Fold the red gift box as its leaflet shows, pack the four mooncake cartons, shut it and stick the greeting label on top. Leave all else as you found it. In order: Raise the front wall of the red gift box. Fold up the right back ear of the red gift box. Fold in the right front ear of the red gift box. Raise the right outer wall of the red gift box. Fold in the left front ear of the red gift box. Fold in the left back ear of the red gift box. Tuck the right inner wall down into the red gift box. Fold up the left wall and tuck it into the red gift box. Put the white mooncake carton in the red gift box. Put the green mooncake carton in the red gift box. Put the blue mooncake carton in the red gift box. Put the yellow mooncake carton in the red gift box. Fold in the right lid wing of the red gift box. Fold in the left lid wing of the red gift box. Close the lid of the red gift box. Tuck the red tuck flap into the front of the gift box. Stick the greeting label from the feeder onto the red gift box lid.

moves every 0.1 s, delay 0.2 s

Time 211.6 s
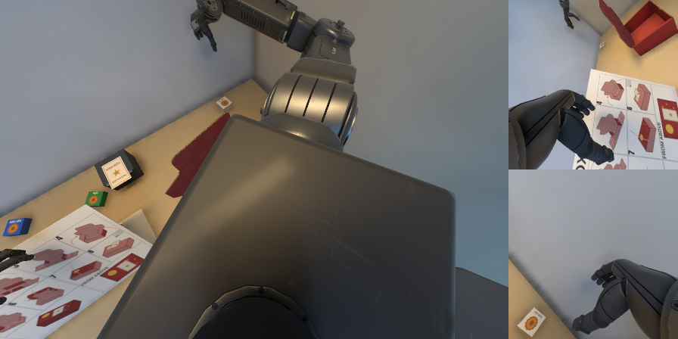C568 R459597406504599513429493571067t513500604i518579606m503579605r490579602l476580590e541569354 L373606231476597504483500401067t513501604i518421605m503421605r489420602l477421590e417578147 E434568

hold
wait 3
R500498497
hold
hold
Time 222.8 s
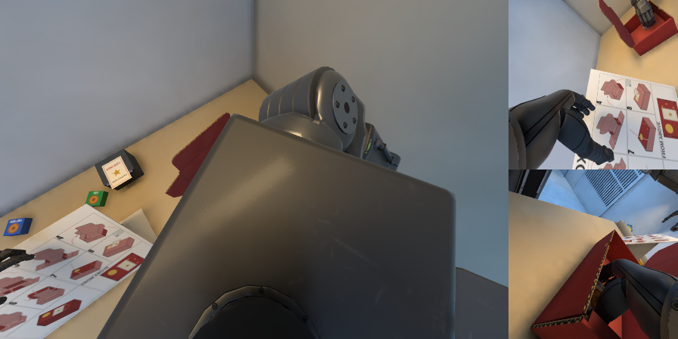C568 R495672307485599504435493424054t513507605i517574605m503574605r490574603l477569592e571600290 L373606232476597504483500401067t513501604i518421605m503421605r489420602l477421590e417578148 E434568

Rt500499500m500501500r500501500l500502500
Rt500498500i500502500m500502500r500502500
Rt500498500i500502500m500502500r500503500
Rt500493500i500506500m500505500r500505500l500504500
Rt500494500i500505500m500504500l500507498
Rt500496500i500502500m500502500r500502500
Ri500499500l500505498
hold
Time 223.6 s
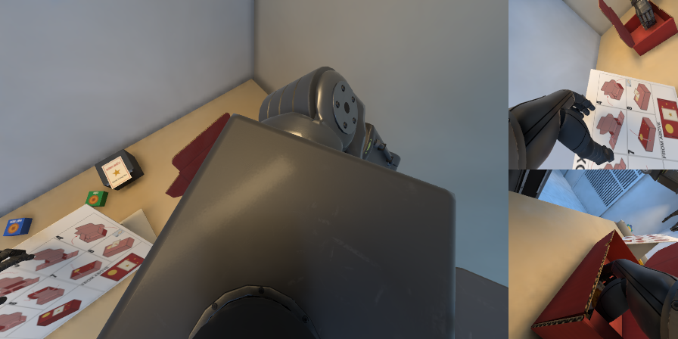C568 R495672307485599504435493424067t513500605i517580606m503579605r490579603l477576591e571600290 L373606232476597504483500401067t513501604i518421605m503421605r489420602l477421590e417578147 E434568

hold
R501483500l499502499
R501466500
R501453500
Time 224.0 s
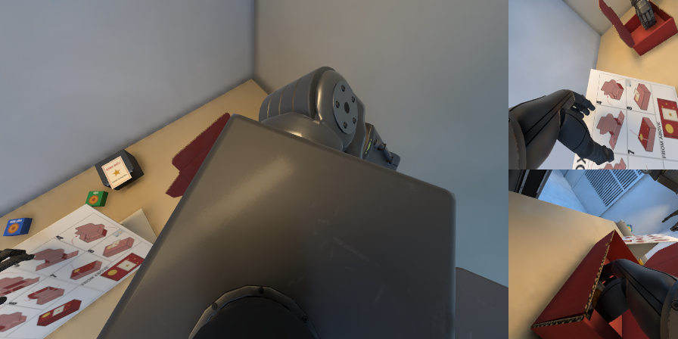C568 R495672307485599504435493424067t512499605i517579606m503579605r490579603l477579590e571600290 L373606232476597504483500401067t513501604i518421605m503421605r489420602l477421590e417578147 E434568

R501449499e515483501
R503451493
R505456485
R505470469
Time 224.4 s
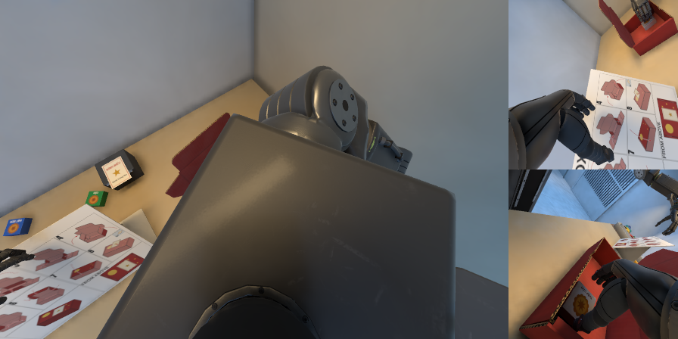C568 R495660307485599504435493424067t512499605i517579606m503579605r490579603l477577591e575595291 L373606232476597504483500401067t513501604i518421605m503421605r489420602l477421590e417578147 E434568

R505484454
R512496446499500501500e511479457
R519502448e508477444
R518503463e504482452
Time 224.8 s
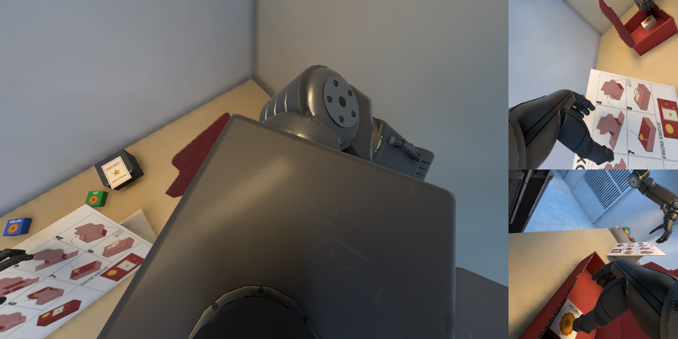C568 R496649299485599504435494424067t512499605i517579606m503579605r490579603l477577591e580589286 L373606231476597504483500401067t513501604i518421605m503421605r489420602l477421590e417578147 E434568

R512502479
hold
hold
hold
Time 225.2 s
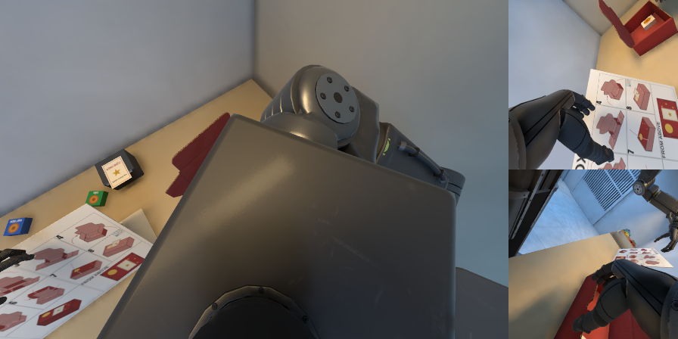C568 R501649286484599504435493424067t512499605i517579606m503579605r490579603l477577591e581583271 L373606232476597504483500401067t513501604i518421605m503421605r489420602l477421590e417578148 E434568

hold
R501497500 L501497500
R501491500e500492500 L501490500e500491500
R501482501e500483500 L501482500e500483500
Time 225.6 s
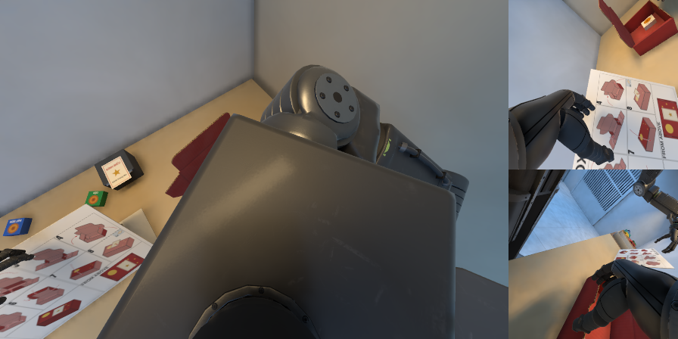C568 R501649285484599504436492424067t512499605i517579606m503579605r490579603l477577591e582583270 L373606232476597504483500401067t513501604i518421605m503421605r489420602l477421590e417578147 E434568

R500476501e500476500 L501475500e500476500
R500475501e499474500 L501474500e500474500
R501480500e499478500 L501479501e500478500
R501488500
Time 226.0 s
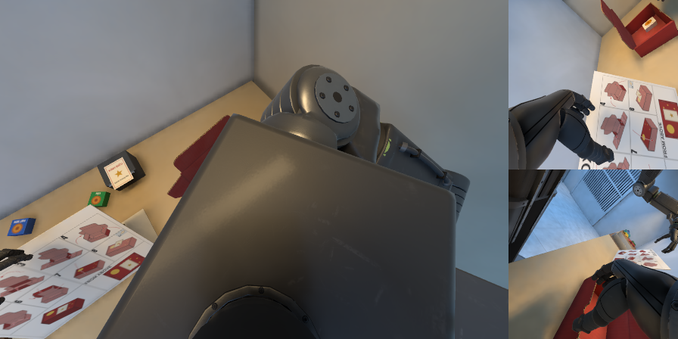C568 R501649285484599504436492424067t512499605i517579606m503579605r490579603l477577591e582582270 L373605232476597504483500401067t513501604i518421605m503421605r489420602l477421590e417578148 E434568

hold
hold
hold
hold
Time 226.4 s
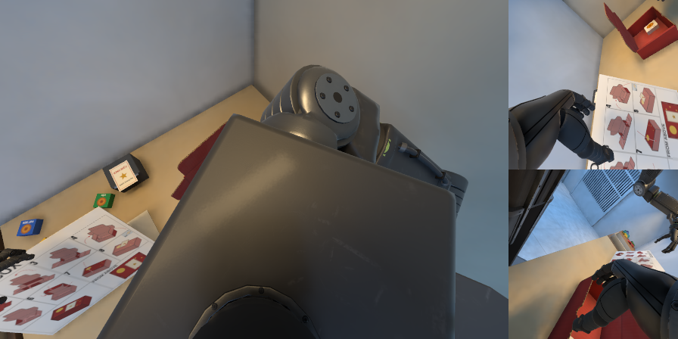C568 R501650285484599504436492424067t512499605i517579606m503579605r490579603l477577591e581583270 L373606232476597504483500401067t513501604i518421605m503421605r489420602l477421590e417578148 E434568

B501501502
L501499500 B503504510
B508511522
B513518536
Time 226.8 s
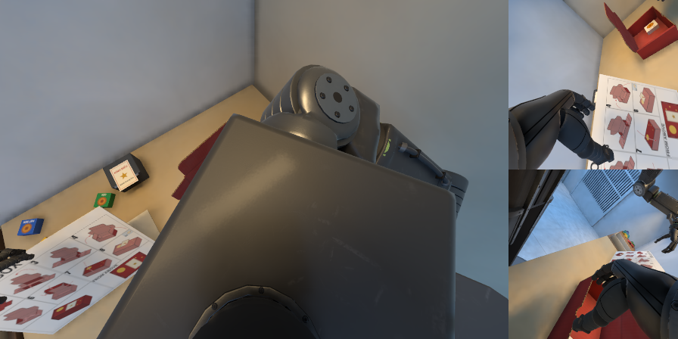C568 R501649285484599504436492424067t512499605i517579606m503579605r490579603l477577591e581583270 L373606232476597504483500401067t513501604i518421605m503421605r489420602l477421590e417578148 E434568

B517524549
B520529560
B523532567
B524534571
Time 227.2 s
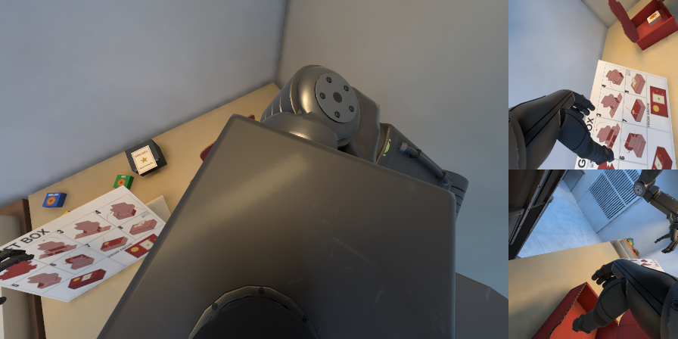C568 R501649285484599503436492424067t512499605i517579606m503579605r490579603l477577591e583583269 L372606231476597504483499401067t513501604i518421605m503421605r489420602l477421590e416578150 E434568

B524535573
B523535571
B522532566
B520528558
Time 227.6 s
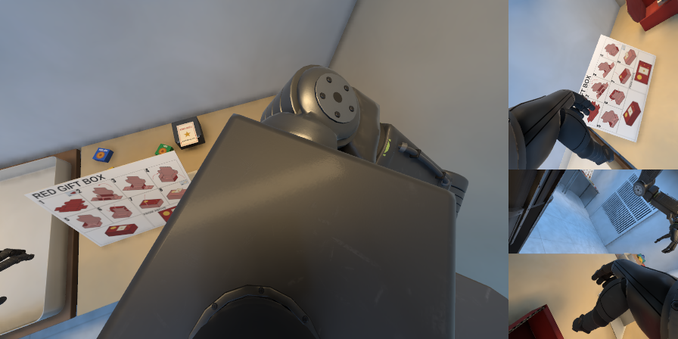C568 R501649285484599503436492424067t512499605i517579606m503579605r490579603l477577591e585583269 L373606232476597504483500401067t513501604i518421605m503421605r489420602l477421590e417578151 E434568

B516523549
L503498502 B512518536
B508511522
B503504509
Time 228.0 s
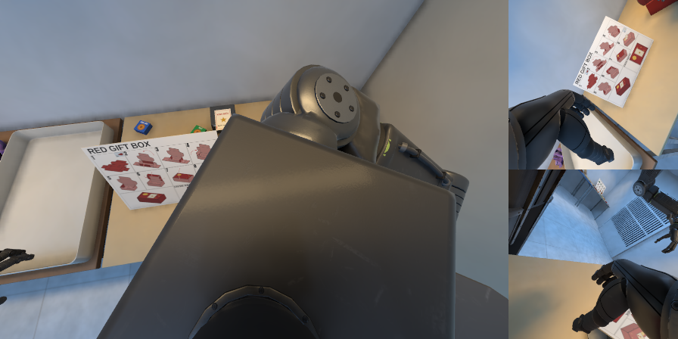C568 R502649286485599504436493424067t512499605i517579606m503579605r490579603l477577591e584583270 L373606232476597504483500401067t513501604i518421605m503421605r489420602l477421590e418578150 E434568

hold
hold
hold
hold
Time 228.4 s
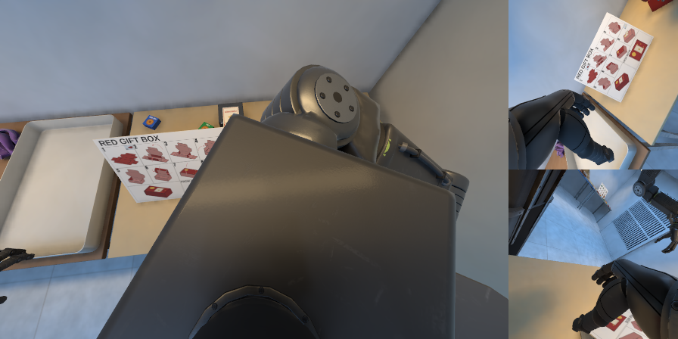C568 R502649286484599504436492424067t512499605i517579606m503579605r490579603l477577591e582583270 L373606232476597504483500401067t513501604i518421605m503421605r489420602l477421590e417578148 E434568

hold
R500497500 L500497500
R501491501e500491500 L501490501e500491500
R502481501e500481500 L502480501e500482500
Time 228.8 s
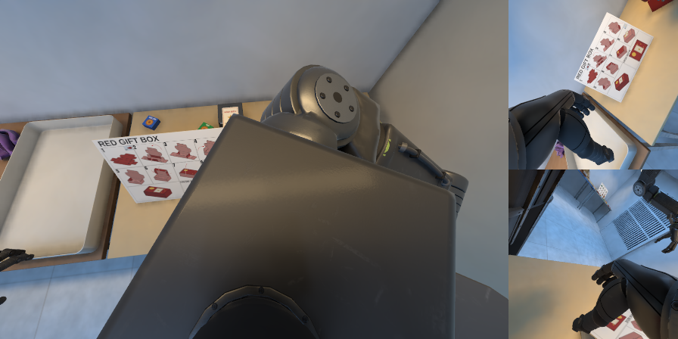C568 R501649285484599504436493424067t512499605i517579606m503579605r490579603l477577591e582583270 L373606232476597504483500401067t513501604i518421605m503421605r489420602l477421590e417578148 E434568

R501473500e501473500 L502472501e500474500
R501468500e501470500 L501468500e499471500
R501468500e501470500 L501467500e499470500
R501472500e500472500 L500471500e500472500
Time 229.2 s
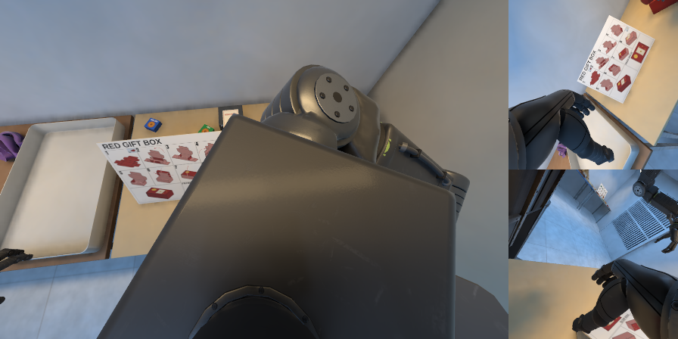C568 R501649285484599504436492424067t512499605i517579606m503579605r490579603l477577591e582584270 L373605232476597504483500401067t513501604i518421605m503421605r489420602l477421590e417579148 E434568

R501481500e498478500 L501480500e501477500
hold
hold
hold
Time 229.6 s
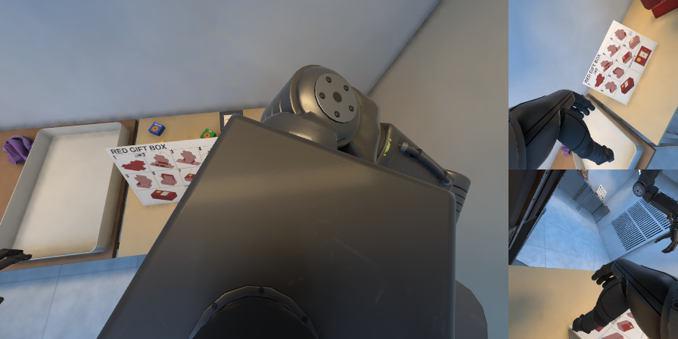C568 R501649285484599504436492424067t512499605i517579606m503579605r490579603l477577591e582583270 L373605232476597504483500401067t513501604i518421605m503421605r489420602l477421590e417579148 E434568

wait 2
R498500501500501500500
R492503501499502500500
R482506501497505499500
R469509502496507498500e482531510
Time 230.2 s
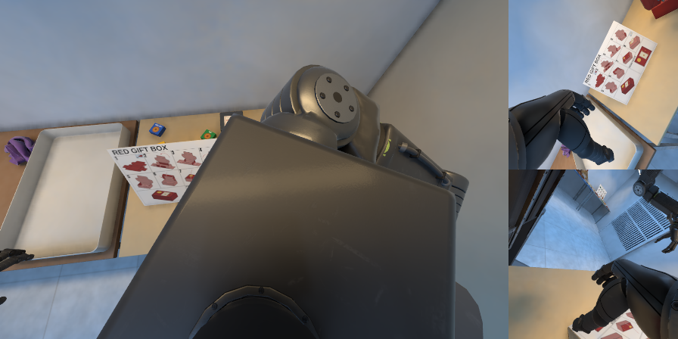C568 R501649285484599504435492424067t512499605i517579606m503579605r490579603l477577591e581583270 L373606232476597504483500401067t513501604i518421605m503421605r489420602l477421590e417578148 E434568

R457510503494510497500e474540515
R444510504493512497500e465548520
R432508506493515497500e454553524
R421503508493517497500e444555528
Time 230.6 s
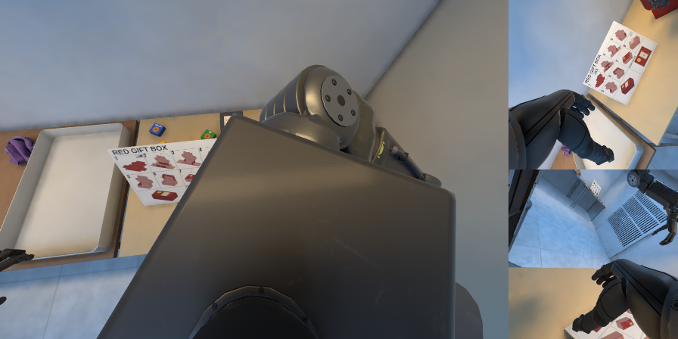C568 R493652286486599501430491429067t512499605i517579606m503579605r490579603l477577591e576592272 L373606232476597504483500401067t513501604i518421605m503421605r489420602l477421590e417578148 E434568

R411496510494518497500e433553532
R405488512495520497500e424548536
R401480513496521498500e417540539
R400471515498523499500e414531541
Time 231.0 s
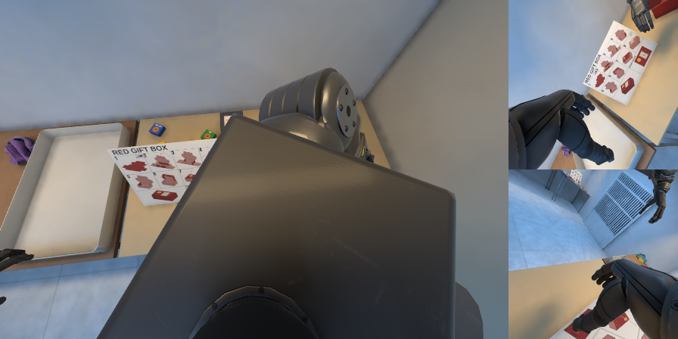C568 R469654288490599495418489443067t512499605i517579606m503579605r490579603l477577591e560609281 L373606232476597504483500401067t513501604i518421605m503421605r489420602l477421590e417578148 E434568

R403462517499524501500e413520541
R408455518500524503500e415510540
R416450518501524505500e421501538
R426448518501523507500e428494535
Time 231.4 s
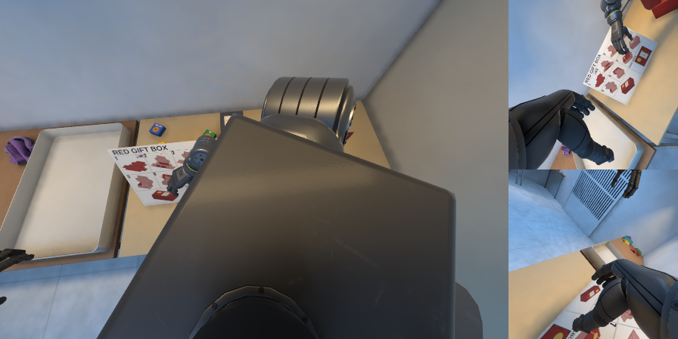C568 R437647292492599494407490465067t512499605i517579606m503579605r490579603l477577591e533621294 L373606232476597504483500401067t513501604i518421605m503421605r489420602l477421590e417578147 E434568

R437450517501521508500e438489530
R450455514501518508500e449487524
R463463511501514507500e461487519
R476473508501510506500e474490513
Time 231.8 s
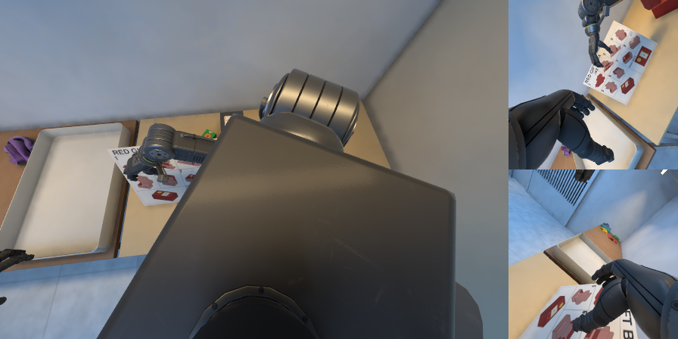C568 R411631298486599497402486490067t512499605i517579606m503579605r490579603l477577591e509620305 L373606231476597504483500401067t513501604i518421605m503421605r489420602l477421590e418578147 E434568

R487484505
hold
hold
hold
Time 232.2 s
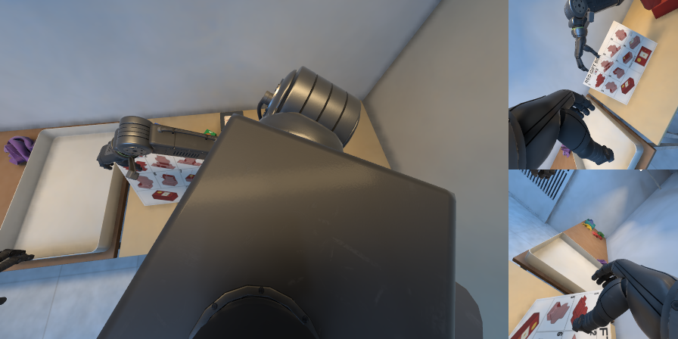C568 R401622301480598501402480502067t512499605i517579606m503579605r490579603l477577591e499617310 L373606231476597504483500401067t513501604i518421605m503421605r489420602l477421590e418578147 E434568

hold
hold
hold
R502499500
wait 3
R501502501e499503500 L501503501e499504501
R501510501e499510500 L501510501e499511501
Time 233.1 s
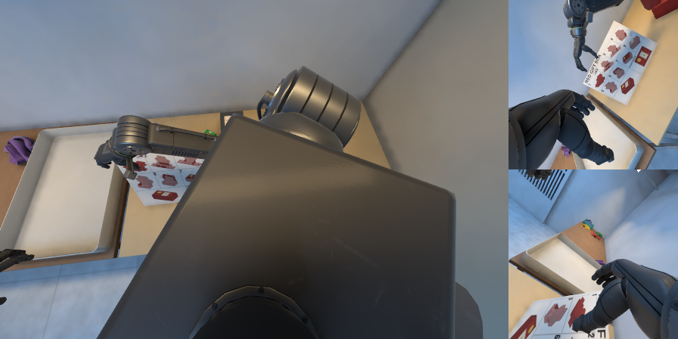C568 R400621301479598501402479503067t512499605i517579606m503579605r490579603l477577591e498617310 L373606231476597504483500401067t513501604i518421605m503421605r489420602l477421590e418578147 E434568

R501519500e499518500 L501519501e499520501
R502528500e501525500 L502527500e500526501
R502532500e501528500 L502532500e501530501
R502531500e501529500 L502531500e500530501
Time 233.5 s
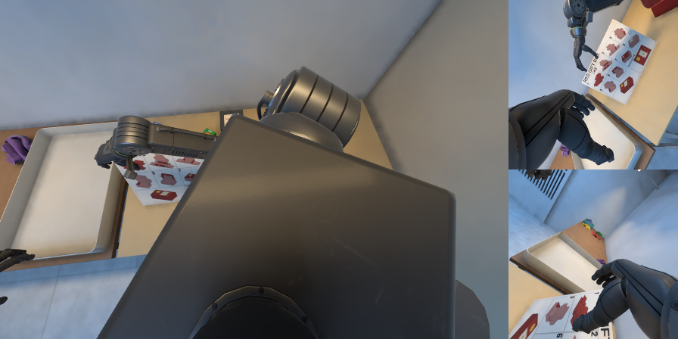C568 R400621301479598501402479503067t512499605i517579606m503579605r490579603l477577591e498616310 L373606232476597504483500401067t513501604i518421605m503421605r489420602l477421590e418577147 E434568

R501526500e498528500 L501526500e499528501
R501517500e496522501 L501516500e498522501
hold
hold
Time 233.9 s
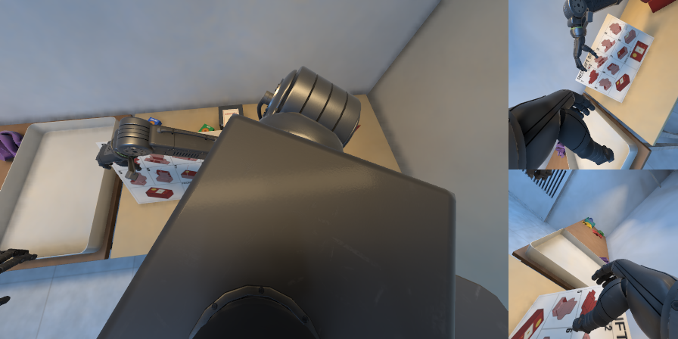C568 R400622301479598501402479503067t512499605i517579606m503579605r490579603l477577591e499616310 L373607231476597504483500401067t513501604i518421605m503421605r489420602l477421590e418577147 E434568

hold
hold
R506491522501493499500e503489529
R511482543503485499500e509472562
